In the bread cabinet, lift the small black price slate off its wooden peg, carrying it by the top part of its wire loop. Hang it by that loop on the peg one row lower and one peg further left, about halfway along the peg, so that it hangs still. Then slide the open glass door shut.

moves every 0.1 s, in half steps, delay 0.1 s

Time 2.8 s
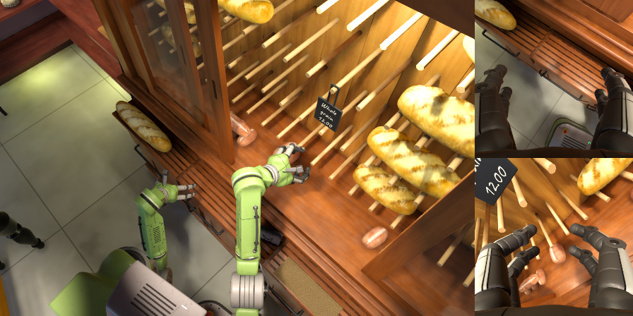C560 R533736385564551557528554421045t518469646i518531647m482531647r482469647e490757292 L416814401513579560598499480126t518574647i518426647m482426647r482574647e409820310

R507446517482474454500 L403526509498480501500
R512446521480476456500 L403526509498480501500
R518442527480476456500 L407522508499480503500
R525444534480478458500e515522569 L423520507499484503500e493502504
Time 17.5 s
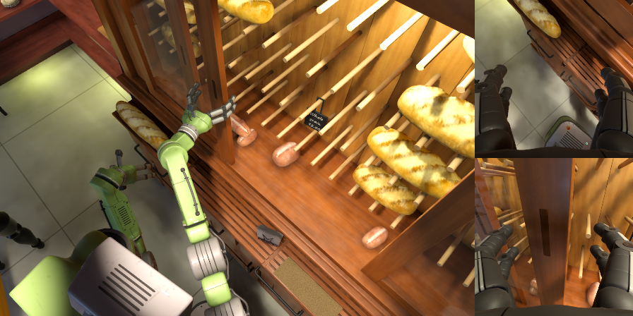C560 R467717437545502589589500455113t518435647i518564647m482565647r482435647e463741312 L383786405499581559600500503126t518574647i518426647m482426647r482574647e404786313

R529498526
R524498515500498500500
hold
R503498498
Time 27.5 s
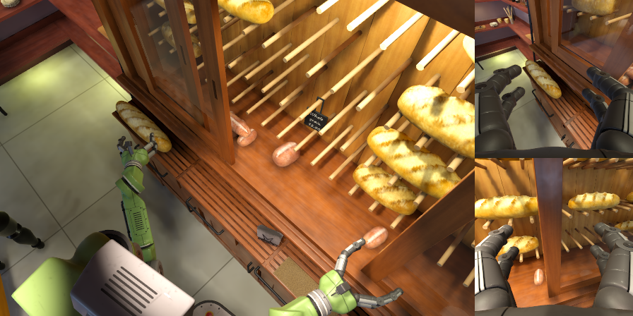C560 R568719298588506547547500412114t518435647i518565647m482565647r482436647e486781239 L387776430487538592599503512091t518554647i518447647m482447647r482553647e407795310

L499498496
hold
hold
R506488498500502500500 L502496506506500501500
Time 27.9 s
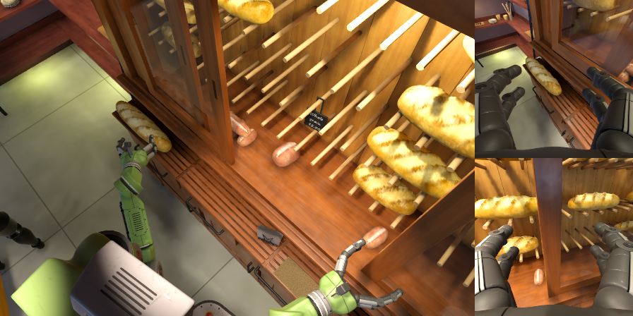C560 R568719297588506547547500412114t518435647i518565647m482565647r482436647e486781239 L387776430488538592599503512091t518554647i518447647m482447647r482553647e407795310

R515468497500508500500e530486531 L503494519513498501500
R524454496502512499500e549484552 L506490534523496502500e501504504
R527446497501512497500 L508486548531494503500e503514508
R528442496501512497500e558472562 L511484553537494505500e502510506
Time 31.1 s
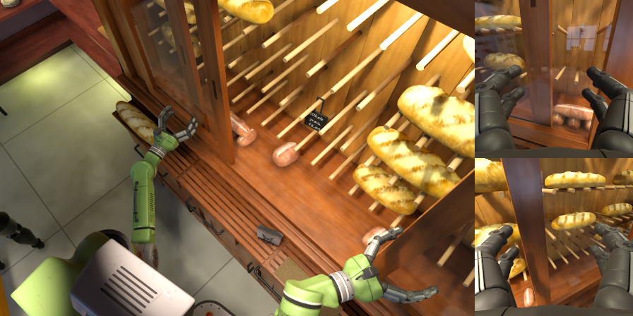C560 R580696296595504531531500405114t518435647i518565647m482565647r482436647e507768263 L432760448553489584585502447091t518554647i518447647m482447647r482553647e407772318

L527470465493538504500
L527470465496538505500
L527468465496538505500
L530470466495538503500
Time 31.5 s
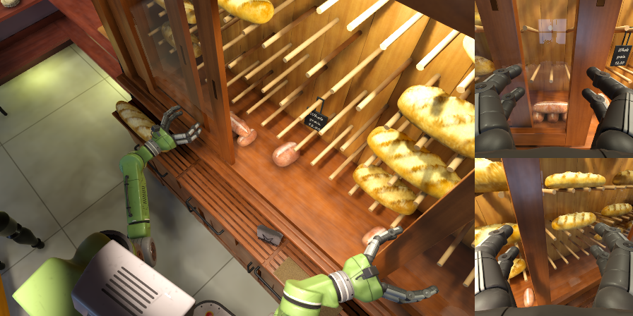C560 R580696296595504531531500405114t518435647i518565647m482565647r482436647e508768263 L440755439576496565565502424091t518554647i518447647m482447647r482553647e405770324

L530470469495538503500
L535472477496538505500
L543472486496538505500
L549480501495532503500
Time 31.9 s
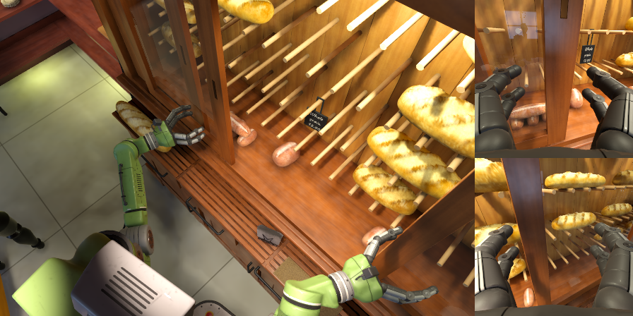C560 R579696296595504531531500405114t518435647i518565647m482565647r482436647e508768263 L447750434590501544544501410091t518554647i518447647m482447647r482553647e403767331

L549488520497522502500
L547494524500514500500
L543496517501510502500
L534498501500506500500
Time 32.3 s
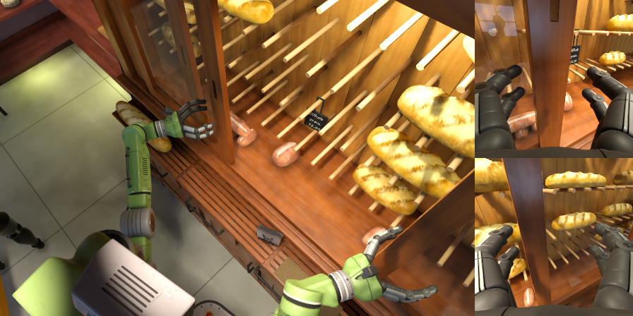C560 R579696297595504531531500405114t518435647i518565647m482565647r482436647e507768263 L459748439596503528528500404091t518554647i518446647m482447647r482553647e405761345

L528496484
L531498475
L535498472i500499500
L535500472
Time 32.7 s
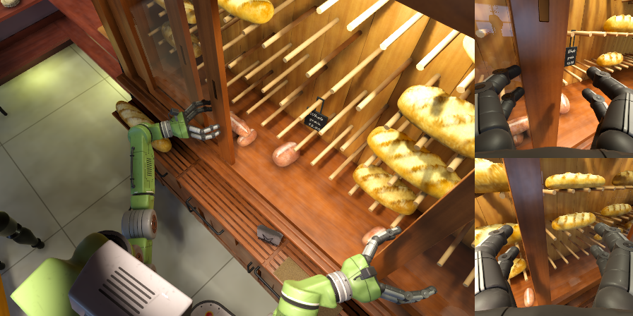C560 R579696296595504531531500405114t518435647i518565647m482565647r482436647e507768263 L462748435596502529529499404094t518554647i518444646m482444646r482553647e406762343

L538500470
L541500471i500509503m500510502
L541500471i500513503m500514502
L535500477i500516504m500516503
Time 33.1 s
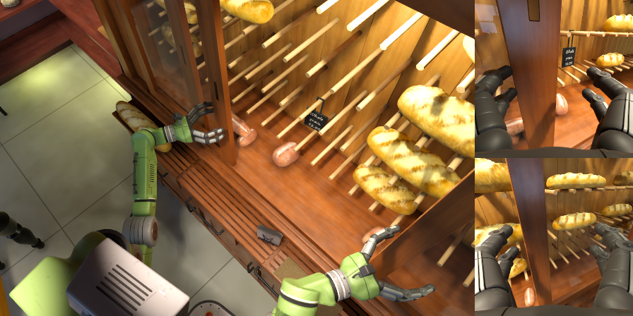C560 R578696297595503531531500405114t518435647i518565647m482565647r482436647e508768263 L465748431595502531531500405102t518554647i518436644m482435645r482553647e408764337

Li500518504m500518503
Li500518504m500519503
L514500496i500517503m500518502
Li500516502m500516501
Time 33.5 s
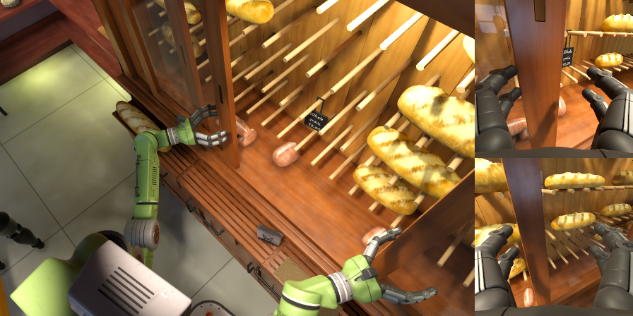C560 R579696296595504530530500405114t518435647i518565647m482565647r482436647e508768263 L468748430595502530530500405094t518554647i518444646m482444647r482553647e409765336

L516500495m500515501
L522500486i500514502
L530500476499508503500
L543500460499510503500
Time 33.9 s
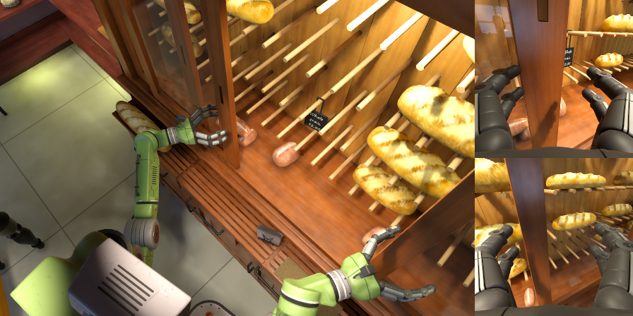C560 R578696297595504531531500405114t518435647i518565647m482565647r482436647e508768263 L468748429595502530530500405092t518554647i518446647m482446647r482553647e409765335

L559500444499512503500i500513501m500513500
L570500432499514503500i500514501m500514500
L578500425498516501500
L580500421500516500500m500514500
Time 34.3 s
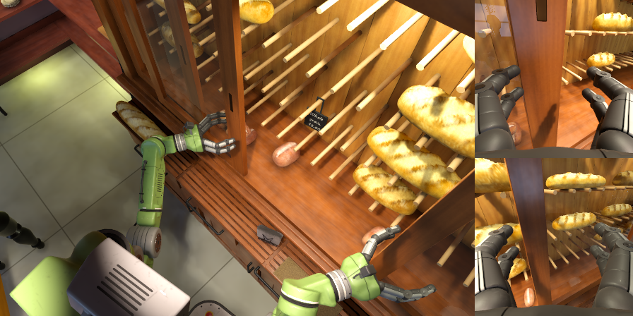C560 R579696297595504530530500405114t518435647i518565647m482565647r482436647e508768263 L479748418597502525525500403092t518554647i518446646m482446646r482553647e412767327

L580500421501516502500i500514501m500514500
L580500421499516503500
L579500419499514503500
L580500418499514503500i500512502m500512501
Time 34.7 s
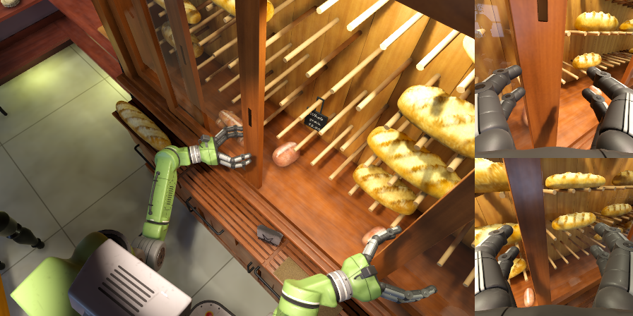C560 R579696297595504530530500405114t518435647i518565647m482565647r482436647e508768263 L493748403598502520520500402090t518554647i518447646m482448646r482553647e414771319

L582500417498514501500
L581500416500512500500i500511502m500511501
L582500417501512502500
L582500417499512503500i500511502m500511501
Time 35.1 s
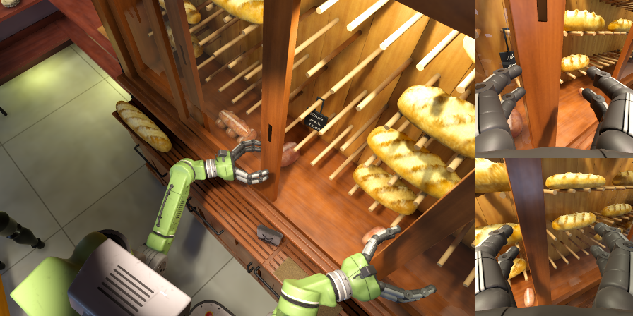C560 R579696297595504530530500405114t518435647i518565647m482565647r482436647e508768263 L505748389599502516516500401091t518554647i518447646m482447647r482553647e414773314

L582500417m500510501
L500498500500500500500i500508502
L497498502500498500500i500504501m500503500
Li500502501m500501500
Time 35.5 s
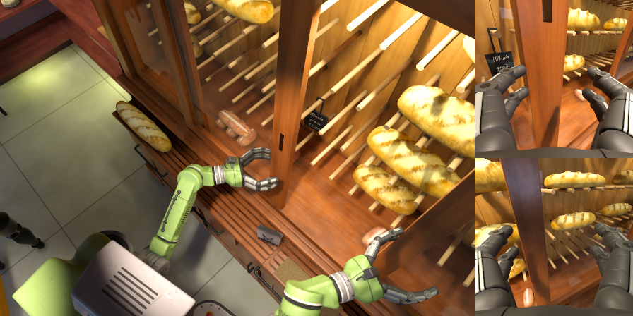C560 R580696296595504530530500405114t518435647i518565647m482565647r482436647e508768263 L510748385599502515515500401084t518554647i518453648m482454647r482553647e415774311

Li500499500m500499500
L497498499501500502500i500498500m500498500
L501498497500500500500i500497499m500497500
Li500496499m500495499
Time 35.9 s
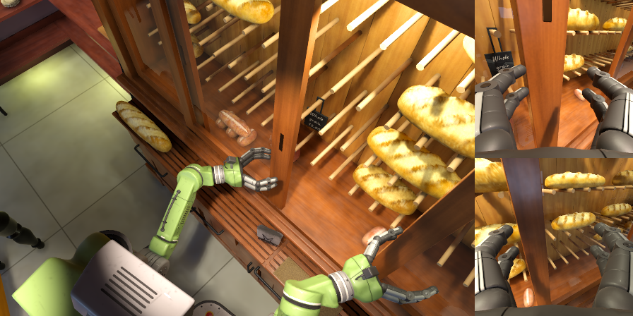C560 R579696296595504530530500405114t518435647i518565647m482565647r482436647e508768263 L510748385599502515515500401085t518554647i518453648m482453647r482553647e415774312

Li500495499m500494499
L499500498i500495499
Li500494499m500495500
Li500494499m500495500
Li500494500e502506503
Li500494500m500495500
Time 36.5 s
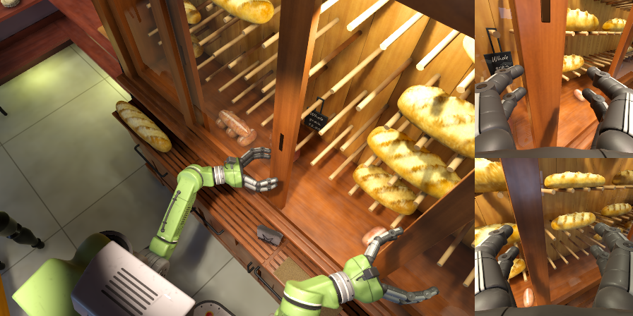C560 R580696296595504530530500405114t518435647i518565647m482565647r482436647e508768263 L510748384599502515515500401088t518554647i518449647m482449647r482553647e414774311

Li500494500
Li500493499m500495499
Lm500495499
Li500493499
Li500493499m500495499
Li500493499
Li500492499
Lm500495500
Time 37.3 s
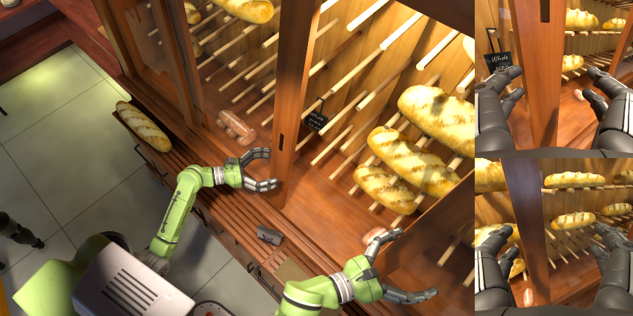C560 R580696296595504530531500405114t518435647i518565647m482565647r482436647e508768264 L510748384599502515515500401091t518554647i518446646m482446647r482553647e414774312

hold
Li500492499
L506500498500502500500
L514500488500506500500
L528500474499510503500
L547502459499512503500m500499500
L563502447i500500501m500503501
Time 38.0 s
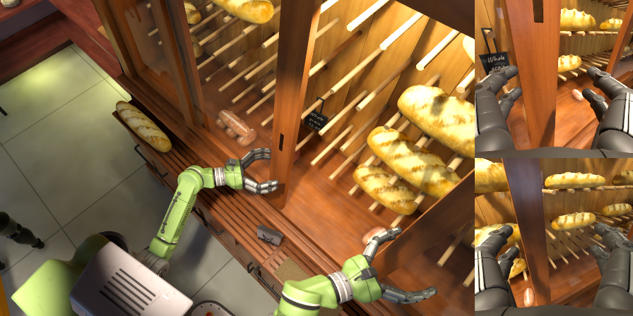C560 R579696296595504531531500405114t518435647i518565647m482565647r482436647e508768264 L511748381599502513513500401098t518554647i518440645m482440646r482553647e415774311

R514504496 L581502435501510502500i500507503m500510502
R521506491 L590502426i500512505m500515504
L592502425i500516505m500518504
L587502429498512501500i500518505m500520504
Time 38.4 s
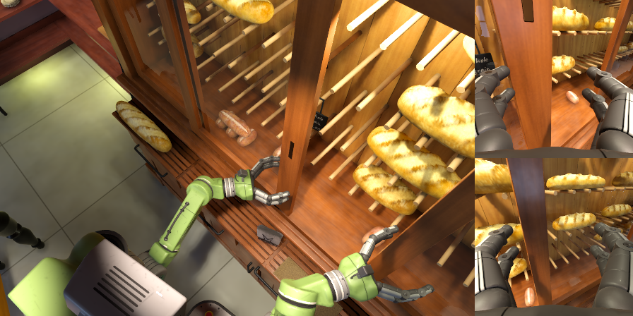C560 R577695296595503530531500405114t518435647i518565647m482565647r482436647e508769263 L520748371599502513513500401105t518554647i518433643m482433644r482553647e414775308

L580502433i500518504m500520503
R505502504 L574502437499512503500i500517504m500519502
L571502437i500515503m500517502
L571502434m500515501
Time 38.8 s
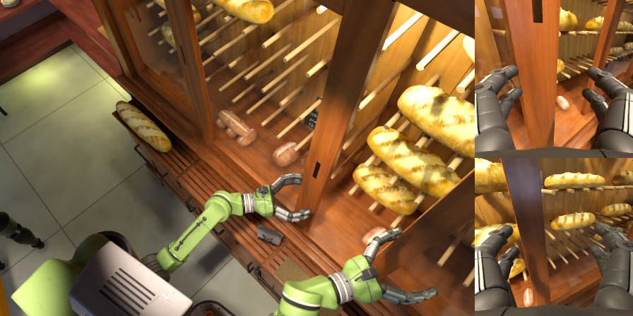C560 R579696296595504530530500405114t518435647i518565647m482565647r482436647e508768263 L535747357599502511511500401094t518554647i518444646m482444647r482553647e416774307

R507502496 L574502430i500511502
L576502426
L576502426m500512500
L569502431
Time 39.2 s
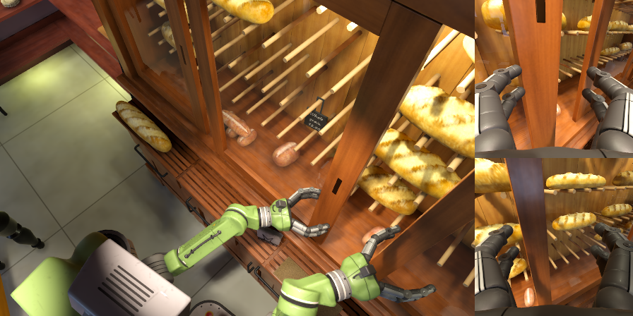C560 R578696297595504531531500405114t518435647i518565647m482565647r482436647e508768264 L547747345599502510510500400091t518554647i518447647m482447647r482553647e421773307

L560502442m500511500
L549502451i500508501m500510500
R502500496 L542502458m500508500
L537502461499504503500i500506501
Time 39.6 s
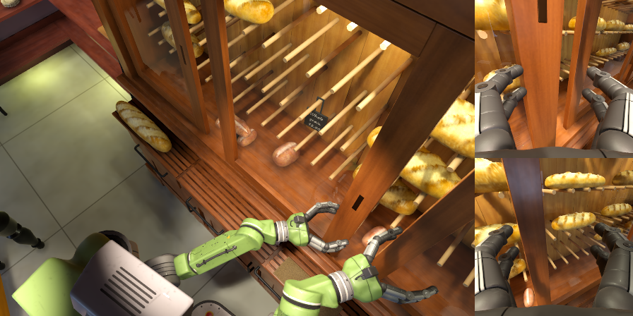C560 R579696296595504530530500405114t518435647i518565647m482565647r482436647e508768264 L558747334600502509509500400089t518554647i518449647m482450647r482553647e426772306

L537502461i500505501m500506500
L536502464i500505501
L533502466500504500500i500505501m500506501
L527502475
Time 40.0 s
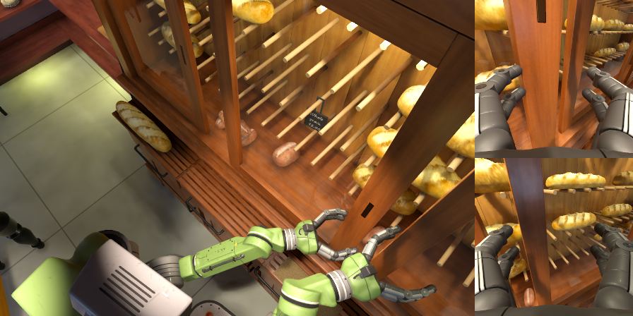C560 R578696297595504531531500405114t518435647i518565647m482565647r482436647e508768264 L563747328599502510510500400090t518554647i518448647m482448646r482553647e431770305

L520500482499504503500
hold
R508502495
hold
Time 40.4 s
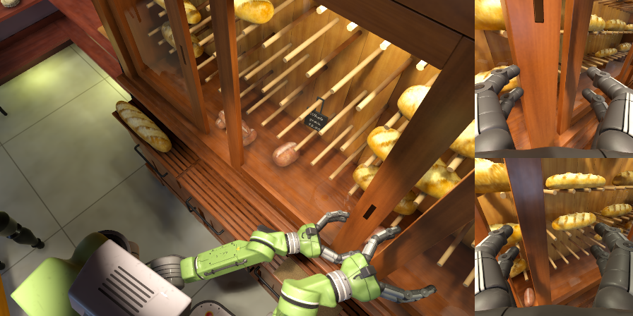C560 R578696297595504531531500405114t518435647i518565647m482565647r482436647e508768264 L564747327599502512512500401093t518554647i518445646m482445646r482553647e431770305

L511502488i500509502
L501502490
L482502488i500510502m500511502
L458500480
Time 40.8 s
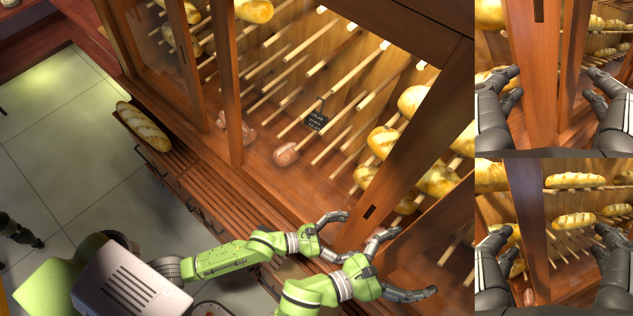C560 R580696297595504530530500405114t518435647i518565647m482565647r482436647e508768264 L563748327599503510510500401093t518554647i518444647m482446647r482553647e430770305

L440498470i500509501m500508501
R492496496 L431496464i500498500m500496500
L434498469i500494499m500492499
L449498476i500493499
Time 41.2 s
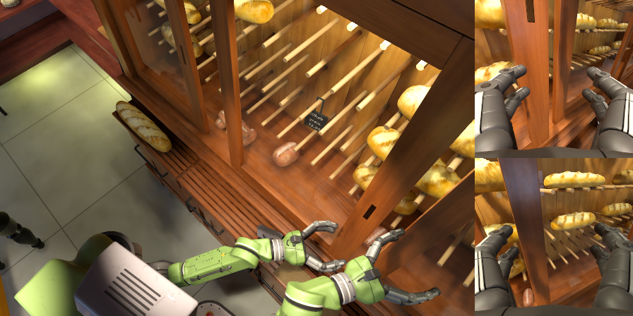C560 R580696295595504531531500405114t518435647i518565647m482565647r482436647e508768263 L550748320600503509509500400087t518554647i518451648m482451648r482553647e417775302

L468498485i500495499
L490500492
hold
R501500497
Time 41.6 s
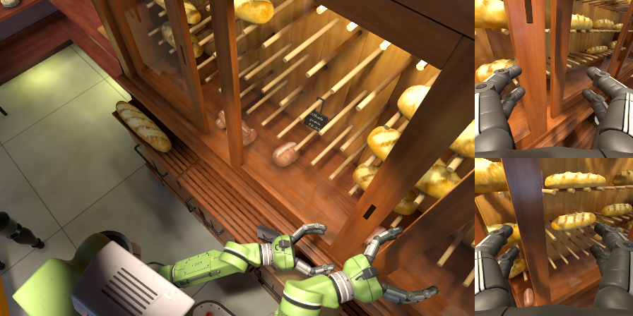C560 R580696296595504531531500405114t518435647i518565647m482565647r482436647e508768264 L546748318600503509509500400091t518554647i518447647m482447647r482553647e413775302

L498498497
hold
hold
L492498498
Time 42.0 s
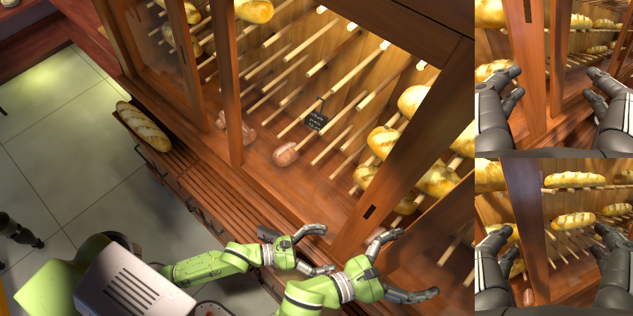C560 R580696296595504531531500405114t518435647i518565647m482565647r482436647e508768264 L546748318600503509509500400091t518554647i518446647m482447647r482553647e413775302

L492498498
hold
hold
hold
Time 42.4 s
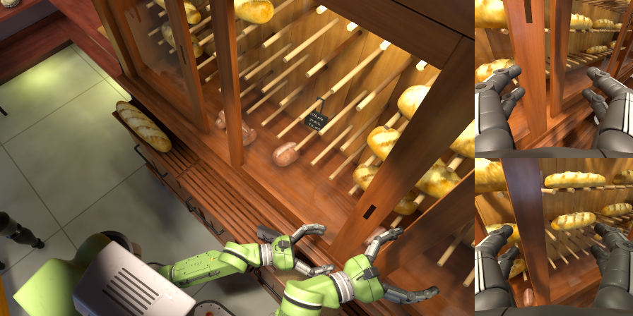C560 R580696296595504531531500405114t518435647i518565647m482565647r482436647e508768264 L545748318600503509509500400091t518554647i518446647m482447647r482553647e412775301

hold
hold
hold
hold
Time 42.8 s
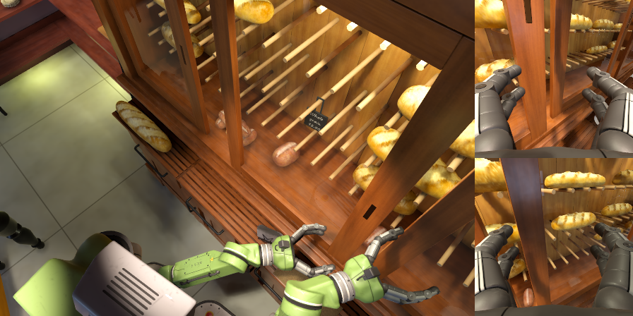C560 R580696296595504531531500405114t518435647i518565647m482565647r482436647e508768264 L545748318600503509509500400091t518554647i518446647m482447647r482553647e412775301

hold
hold
hold
hold
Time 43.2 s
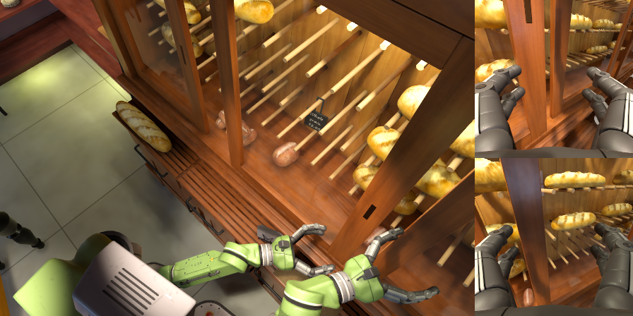C560 R580696296595504531531500405114t518435647i518565647m482565647r482436647e508768264 L545748318600503509509500400091t518554647i518446647m482447647r482553647e412775301

done
